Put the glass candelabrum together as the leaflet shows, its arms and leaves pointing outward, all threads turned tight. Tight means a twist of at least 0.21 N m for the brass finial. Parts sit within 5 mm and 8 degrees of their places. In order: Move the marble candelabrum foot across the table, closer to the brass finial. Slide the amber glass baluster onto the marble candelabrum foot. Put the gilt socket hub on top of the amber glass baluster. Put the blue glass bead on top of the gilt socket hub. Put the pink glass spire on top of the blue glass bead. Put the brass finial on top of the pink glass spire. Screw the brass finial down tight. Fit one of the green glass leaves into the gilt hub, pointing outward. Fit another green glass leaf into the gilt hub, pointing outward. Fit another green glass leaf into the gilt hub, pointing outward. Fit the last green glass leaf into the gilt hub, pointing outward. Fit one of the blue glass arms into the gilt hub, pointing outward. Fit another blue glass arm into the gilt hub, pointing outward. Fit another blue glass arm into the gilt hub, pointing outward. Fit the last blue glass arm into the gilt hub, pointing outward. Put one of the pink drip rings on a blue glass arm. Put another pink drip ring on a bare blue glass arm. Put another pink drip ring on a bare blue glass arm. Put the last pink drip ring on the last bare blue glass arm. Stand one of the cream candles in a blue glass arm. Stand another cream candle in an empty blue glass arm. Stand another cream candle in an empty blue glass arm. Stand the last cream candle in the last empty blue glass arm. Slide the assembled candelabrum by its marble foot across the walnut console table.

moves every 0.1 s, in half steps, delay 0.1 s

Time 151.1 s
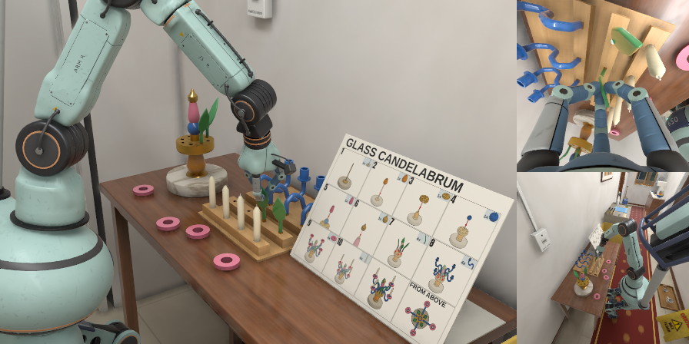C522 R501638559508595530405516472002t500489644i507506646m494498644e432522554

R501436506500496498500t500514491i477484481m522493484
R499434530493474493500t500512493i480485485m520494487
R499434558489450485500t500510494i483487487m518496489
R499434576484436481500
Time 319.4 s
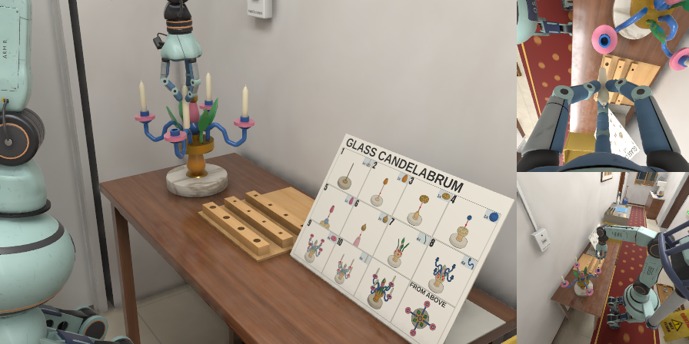C522 R450588595502600502596497528010t500488646i512506646m488507646e365511572

R471500537502496502500
R486500521i479489487m520488487
R493500511
hold
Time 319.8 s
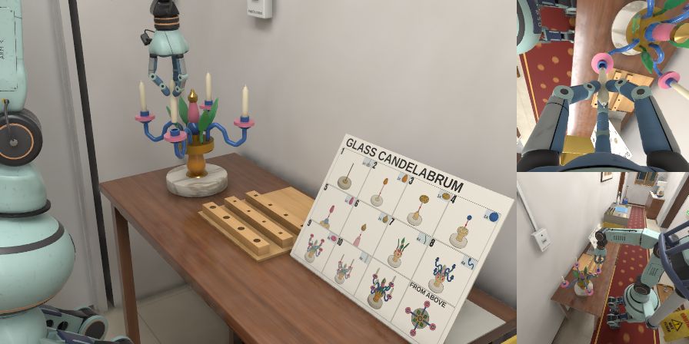C522 R445588602502600503595498530010t500488646i512506646m488507646e363511571

hold
hold
hold
hold
R498510498502500496500
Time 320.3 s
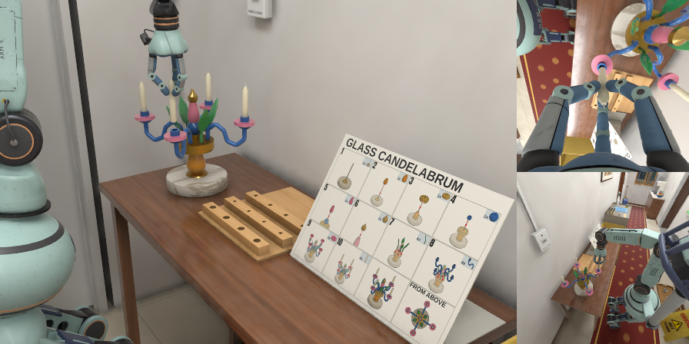C522 R444588603501600503595498530010t500488646i511507646m488507646e363511571

R498518496501500494500
R495518494501500494500
R496516496502500496500
R498514498
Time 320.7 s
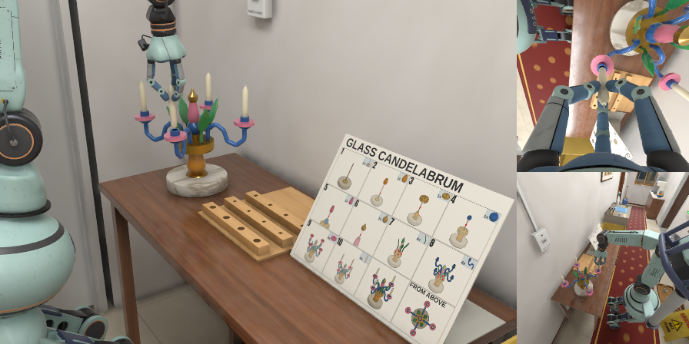C522 R444592602505600504595494530010t500488646i511507646m488507646e361511570

R500512500
R502510502500500498500
R500508500
hold
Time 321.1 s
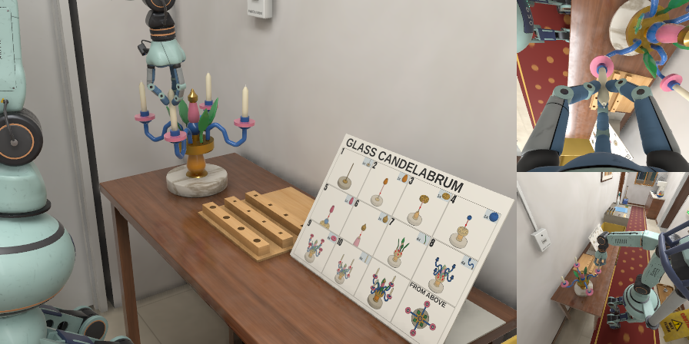C522 R444594602506600504595493530010t500488646i511507646m488507646e361511570

hold
hold
R500508502
R500514502
R500516500
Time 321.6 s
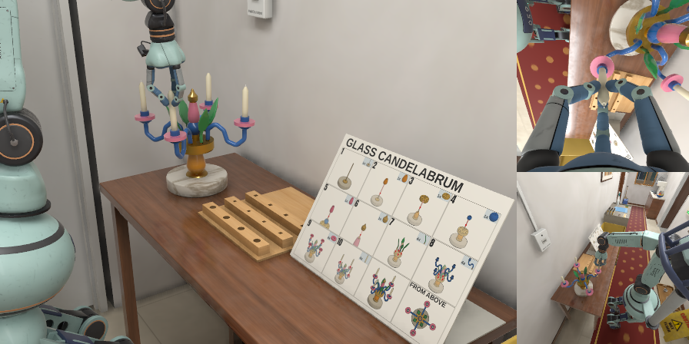C522 R444595602506600504595493530010t500488646i511507646m488507646e361511570

R500516500
R500516500
R500514500t500512494i484491491m516491491
R500508500t500504498i494497497m506497497
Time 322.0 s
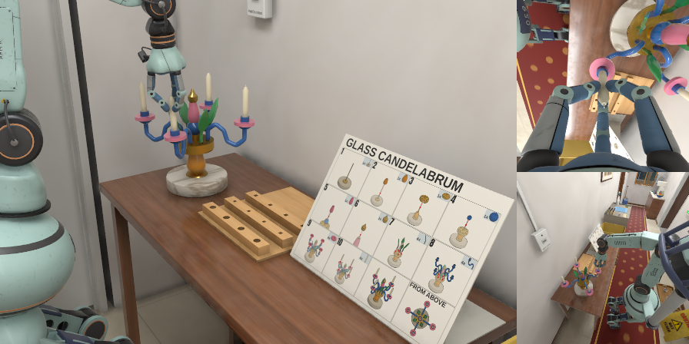C522 R444599602506600504595493530010t500488646i511507646m488507646e362511570

Rt500499500i501500500m499500500
Rt500497500i503502500m497501500
Rt500495500i504502500m496502500
Rt500490500i508505500m492505500
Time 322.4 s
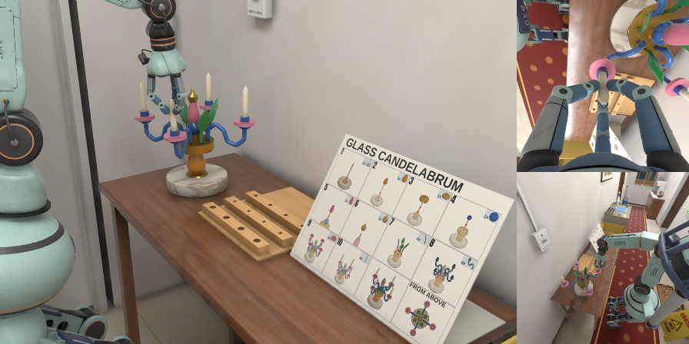C522 R444600602506600504595493530014t500486647i513508647m486508647e363511570

Rt500492500i506504500m494504500
hold
hold
hold
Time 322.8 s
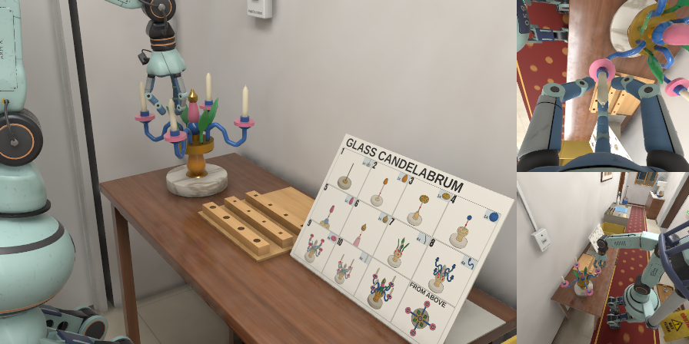C522 R444600602506600505595493530030t500477646i520512646m480512646e362511570

hold
hold
R500476500
R500450500
R500432500
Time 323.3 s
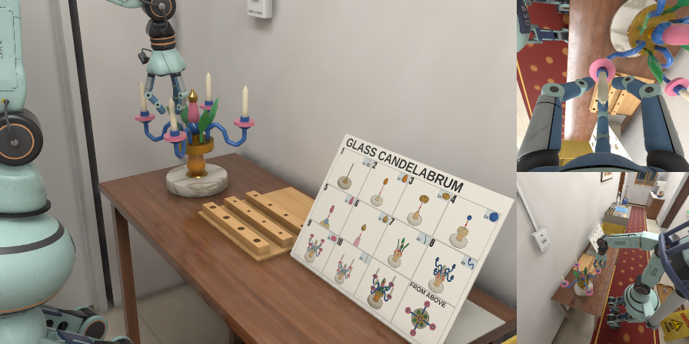C522 R444596602506600505595493530031t500476646i520512646m480512646e361511570

R500430500t500505500i496497500m504498500
R500440500
R500454500m504497500
R500474502t500505500i496498500m504497500
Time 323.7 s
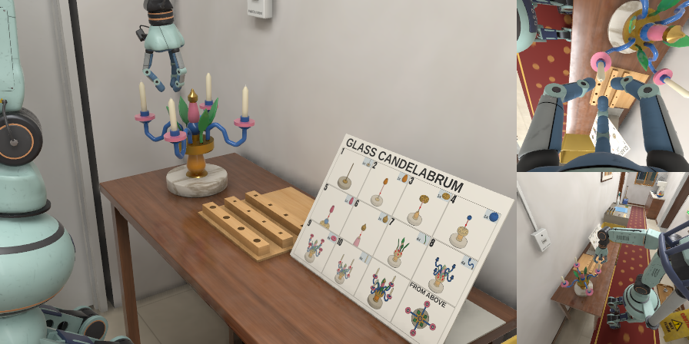C522 R444582602506600505595492530024t500481646i517510647m483510647e359511569

Rt500505500i496498500m504497500
Ri496498500m504498500
Rt500505500i496497500m505498500
Rt500505500i496497500m505498500
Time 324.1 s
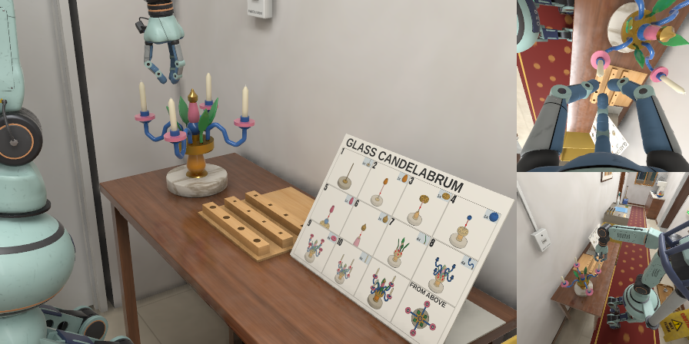C522 R444580602506600505595493530014t500486646i513508647m487508647e359511569

Rt500505500i496497500m505497500
Rt500505500i495498500m505497500
Rt500505500i495498500m505497500
Rt500505500i495498500m505497500 B496501500
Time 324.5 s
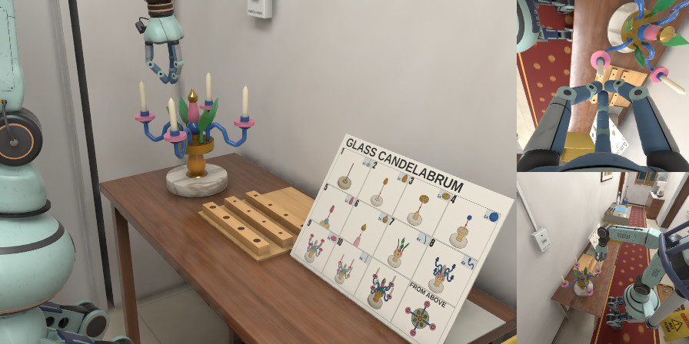C522 R444580602506600505595493530002t500492647i509505647m492505647e359511569

Rt500501500i498499499m502498499 B484503500
Rt500505497i494496496m507496496 B468506500
Ri493496496m507495496 B455509501
Rt500506498 B447511501
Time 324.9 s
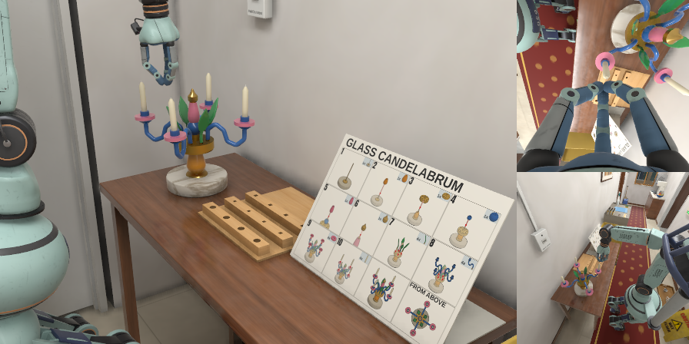C522 R439581599506600504595493530000t500493647i507504647m493504648e353511566

Rt500505498 B445512501
B449511500
R502500500 B457509500
B469506500
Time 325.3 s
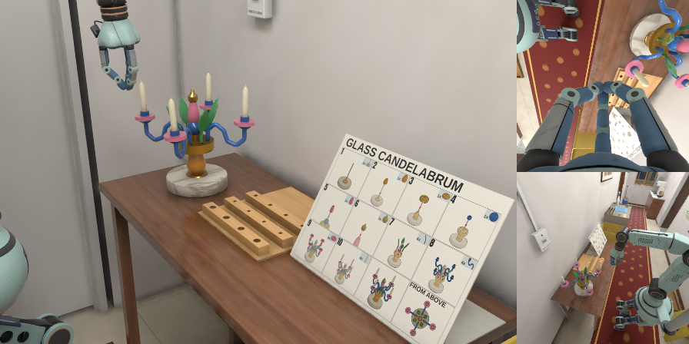C522 R416580584506600505595493530000t500493647i507504647m494504648e329511550

B485503501
Rm506496496
Rm506497496
hold
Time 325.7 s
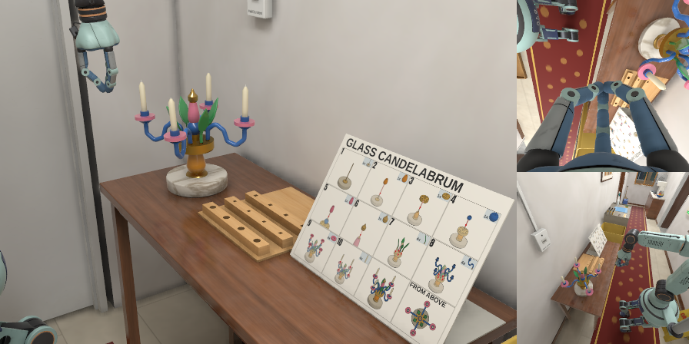C522 R411580581506600505595493530000t500493647i507504647m494504648e326511548

Rt500504498
Ri494496497
hold
hold
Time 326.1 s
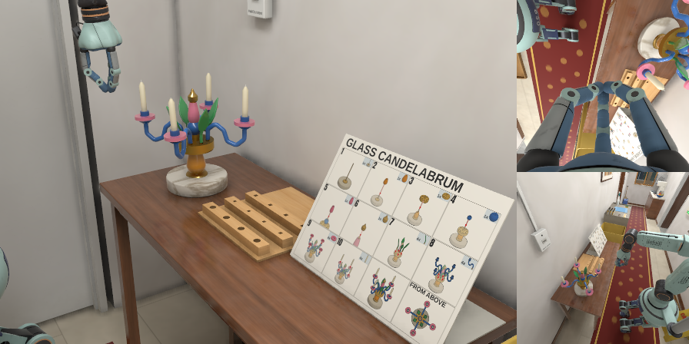C522 R411580581506600505595493530000t500493647i507504647m494504647e326511548

Rm506497497
Ri495497497
hold
R500510502500498498500
R500524504497496494500
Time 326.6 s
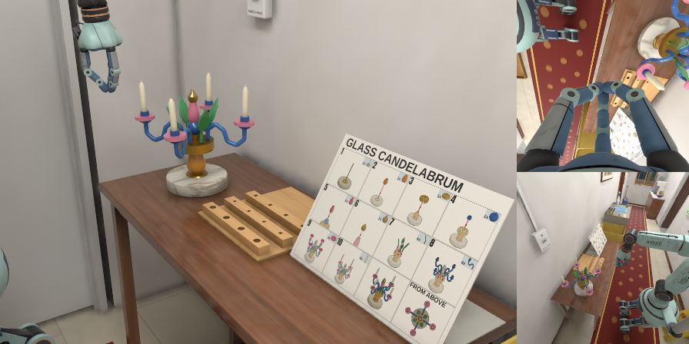C522 R411580581506600505595493530000t500493647i507504647m494505647e326511548

R501536506497494492500
R501542508497492492500
R501548510497492490500
R501554512497490488500
